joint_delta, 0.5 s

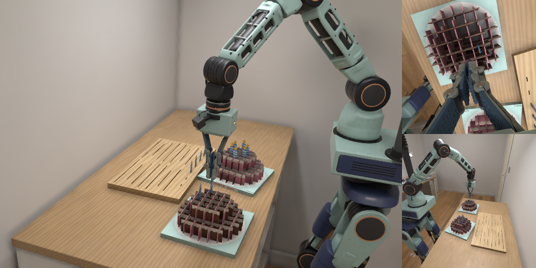R joints -14 38 36 97 -27 53 -24, 423 333 167, 0 0 -100, 100 -9 0, 1. Torso joints 433. Base. Camera 212 1281 669, 24 -90 -37, -96 -28 6

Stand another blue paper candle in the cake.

R500503498503496493497499 B500500500
